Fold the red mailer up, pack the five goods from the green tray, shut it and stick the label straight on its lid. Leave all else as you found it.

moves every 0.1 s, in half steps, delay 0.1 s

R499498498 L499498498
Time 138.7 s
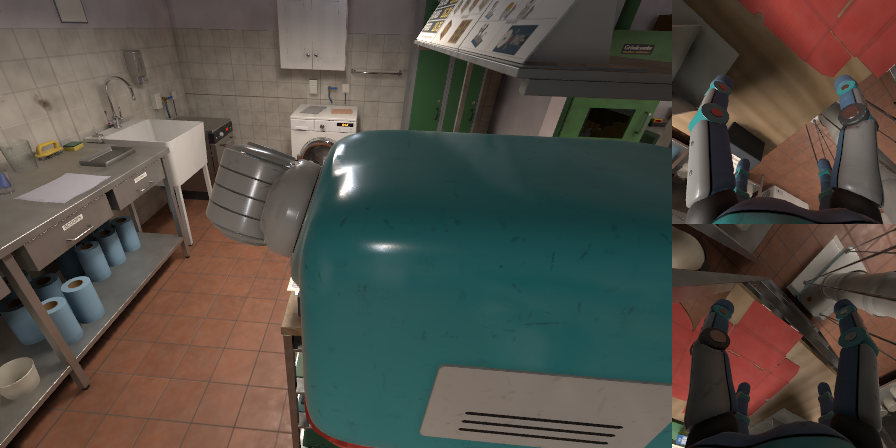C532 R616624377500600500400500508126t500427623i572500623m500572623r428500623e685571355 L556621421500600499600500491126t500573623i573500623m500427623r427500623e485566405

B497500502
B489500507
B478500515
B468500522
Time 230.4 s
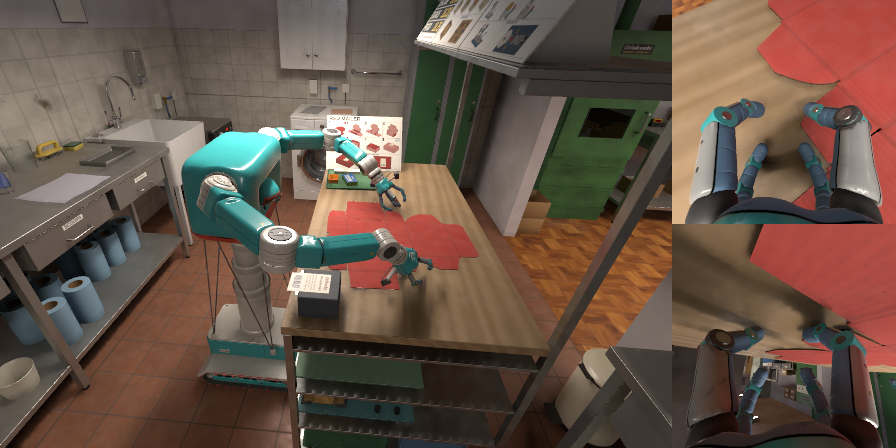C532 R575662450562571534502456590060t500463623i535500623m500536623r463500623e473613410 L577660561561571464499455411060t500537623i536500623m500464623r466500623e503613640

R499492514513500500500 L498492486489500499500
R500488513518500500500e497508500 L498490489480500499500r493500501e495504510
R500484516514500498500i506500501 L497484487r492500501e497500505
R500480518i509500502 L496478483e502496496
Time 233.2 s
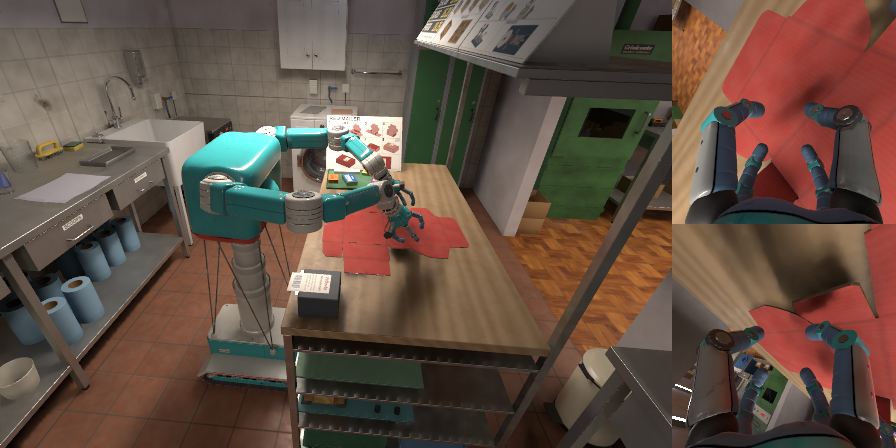C532 R575648483561578515476500597060t500463623i538500623m500536623r463500623e488596429 L576647527561578483474500403060t500537623i536500623m500464623r462500623e512599601

R495508515500484494500 L495512485498518494500
R495506510502486496500i499500500 L496506493497512497500
R497506508503488495500 L496506493499512496500
R497508505502488496500 L496508493499512496500
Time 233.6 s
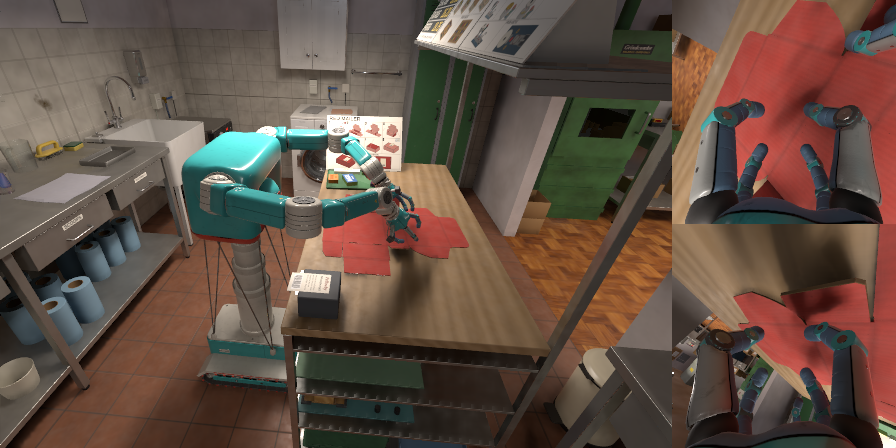C532 R574651487562575524463500593060t500463623i537500623m500536623r463500623e487600428 L575650523561575474461500408060t500537623i536500623m500464623r463500623e512602602

R497510508502486496500 L496510493496514495500
R496514511502480493500 L495514491495520494500
R495520512503474492500 L494518487496526493500
R495520512503480495500 L494520487499522496500
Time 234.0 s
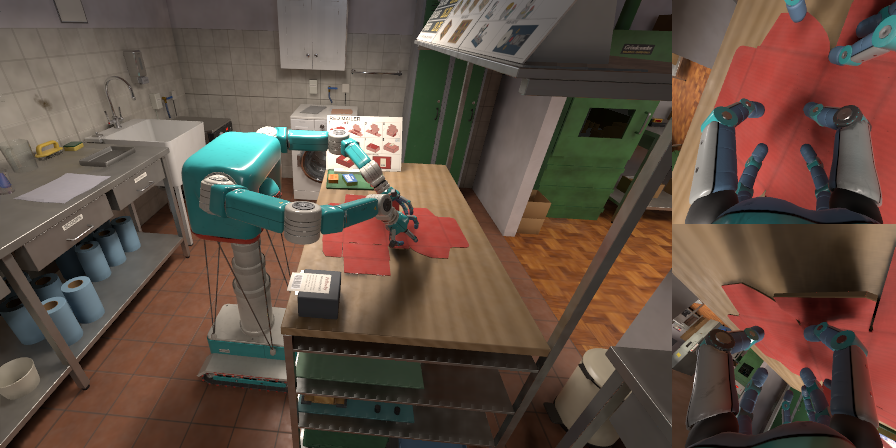C532 R574654490561572534451500587060t500463623i537500623m500536623r463500623e487603426 L575653520560571464449499414060t500537623i536500623m500464623r463500623e512605605

R497514508502490499500 L496514493
R499486496498508504500 L500486506503492503500
R501458483495522507500e502462506 L503458516502478506500
R501454480495526507500 L503454519502472506500
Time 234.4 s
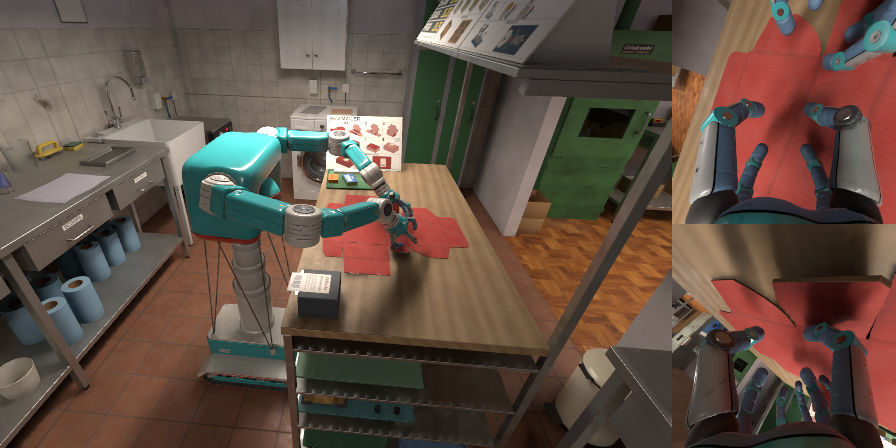C532 R574655490560572535450500587060t500463623i536500623m500536623r463500623e487605426 L575653520559572463447500415060t500537623i536500623m500464623r463500623e512606605

R501470480498526507500 L501470520504474507500
R501480480498526507500 L501478520502476509500
R501478480498524507500 L503478521502476509500
R500476482498524507500 L501476523504474507500
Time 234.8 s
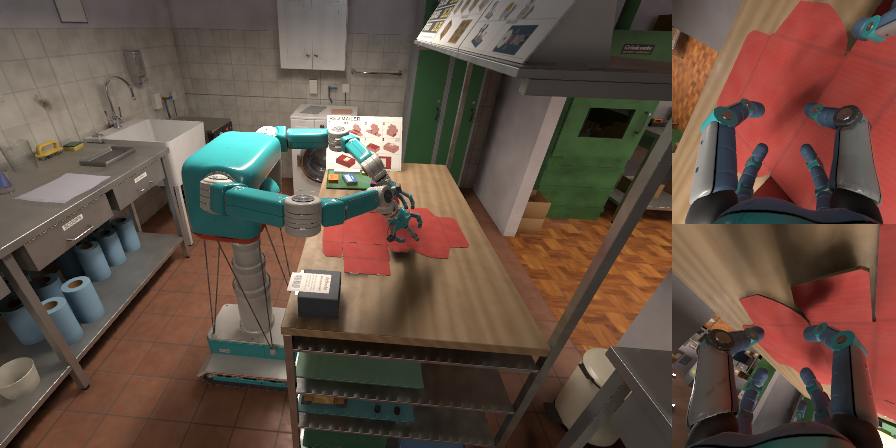C532 R575649485562576521468500595060t500463623i536500623m500536623r463500623e487598427 L576647525560576477465499406060t500537623i536500623m500464623r463500623e512601603

R500478479497524508500 L501478520502476506500
R502486472497522508500 L502486527502478506500
R502490466498520507500 L502492536501480507500
R500494463501518507500 L501494538501482507500
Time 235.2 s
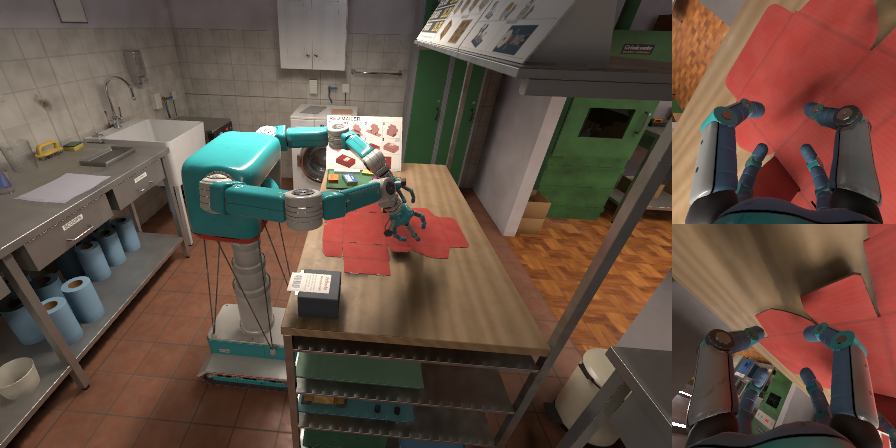C532 R575645479560580509485500599060t500463623i536500623m500536623r463500623e487595429 L576644531559580489482500402060t500537623i536500623m500464623r463500623e512598601

R500494460501518507500 L500494540501482507500
R500494460499518508500 L500494540501482507500
R500494466498516507500 L502494536501484507500
R499496480498510504500 L500494521501490504500
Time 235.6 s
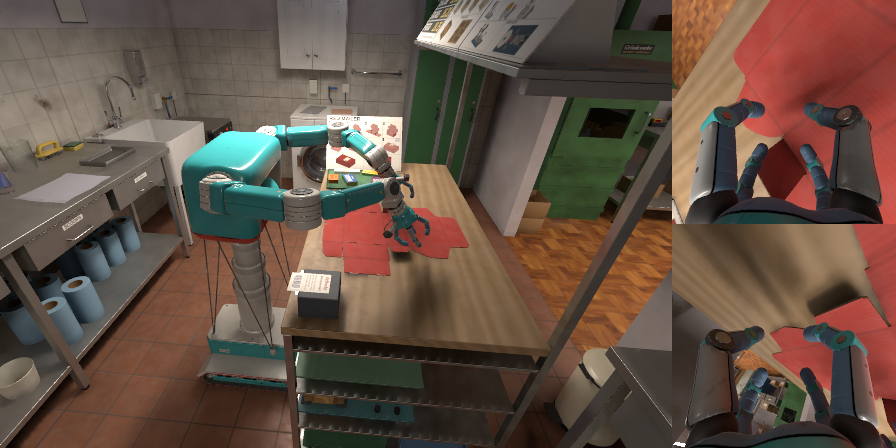C532 R576645470555583501499500600060t500463623i536500623m500536623r463500623e487594428 L577643540556583497496499400060t500537623i536500623m500464623r463500623e512597604

L498496507
hold
R498496501
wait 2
R458498518500496503500e490488485 L457498503500504503500
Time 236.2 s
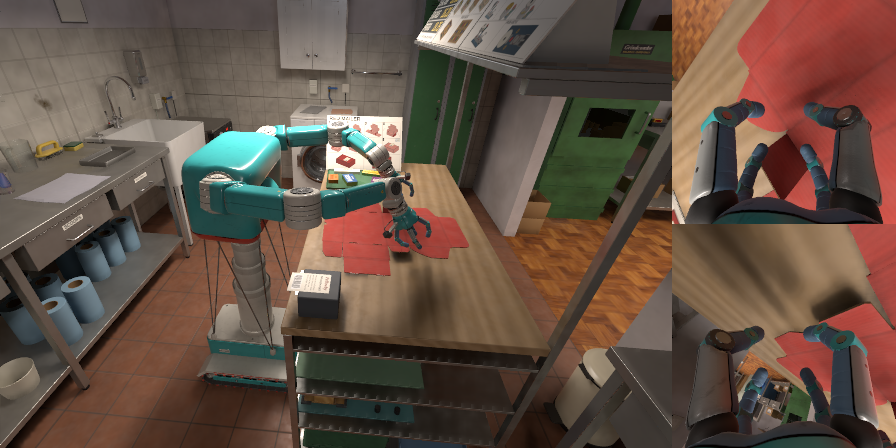C532 R576645468554584499502500600060t500463623i536500623m500536623r463500623e487593428 L577643542555584499499500400060t500537623i536500623m500464623r463500623e512596605

R417498535500492506500e475476468 L417500505500510506500
R401496541500492506500 L402498508501510507500e494484548
R401500541499494508500 L403500507502510509500
R405502540499494508500 L405500506502510509500
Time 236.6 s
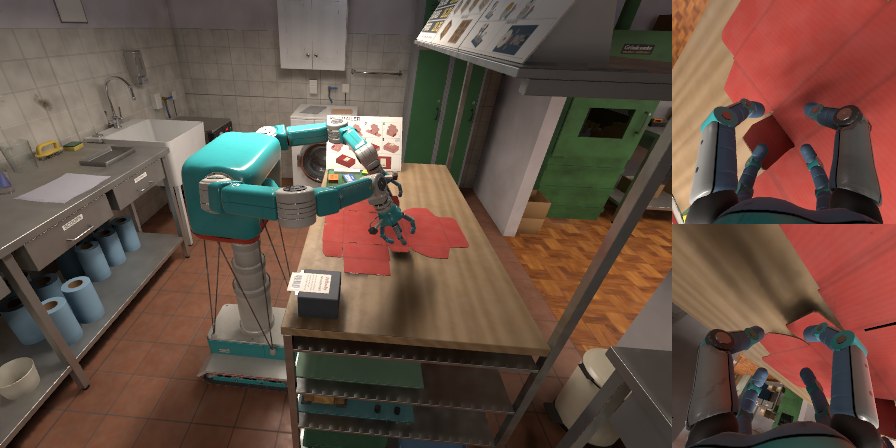C532 R561645475552585501497500600060t500463623i536500623m500536623r463500623e483590423 L563644543552585496493500400060t500537623i536500623m500464623r463500623e511594613

R405502540499492508500 L403502507501510507500
R403500541499492508500 L405500506501512507500
R403500541499492508500 L405500506501512510500
R403500541499492508500 L405502506501510510500
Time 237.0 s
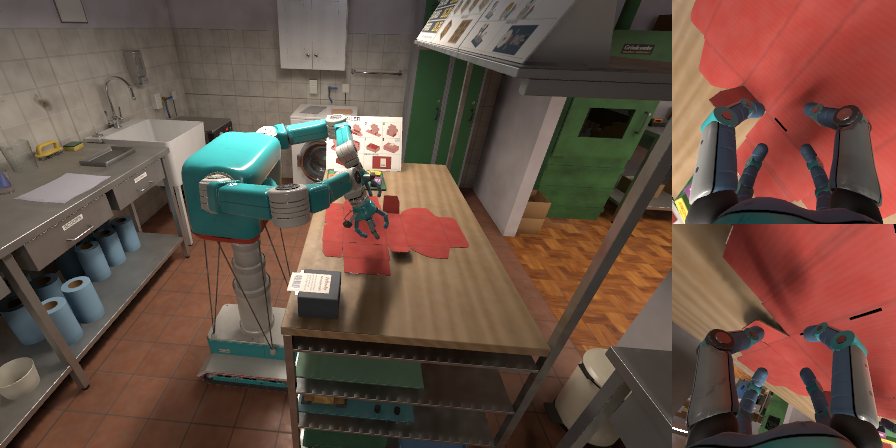C532 R537646485546589504491500600060t500463623i536500623m500536623r463500623e480587420 L539644544546588493483500401060t500537623i536500623m500464623r463500623e509592621

R403500541498492507500e501484507 L406502507502510509500
R403500541498492507500e506482516 L405504506501510507500
R405504543499492508500e510486518 L407506506501510507500
R408514540499492508500 L412518505501510507500
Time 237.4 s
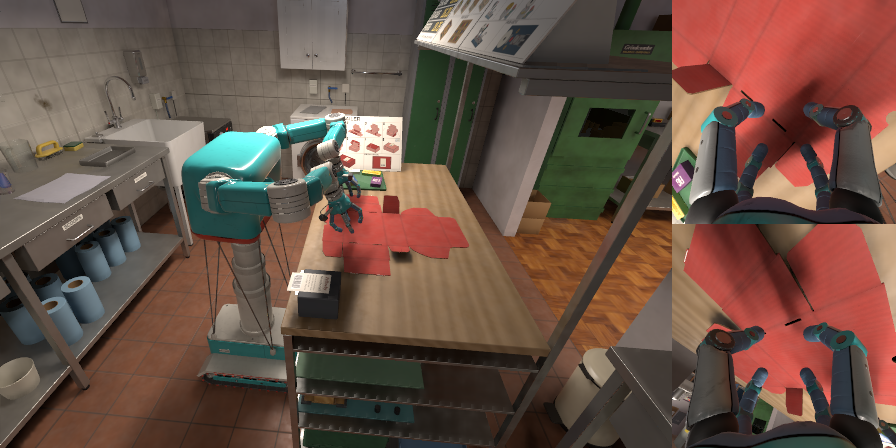C532 R519646493542591505486501599060t500463623i536500623m500536623r463500623e480584421 L521646546541591490477500403060t500537623i536500623m500464623r463500623e509591622

R414530535501494507500 L419532504501508507500
R433556523501496504500 L437554504501504504500
R457574511 L460568503
R493550504500498497500 L494544500499504496500
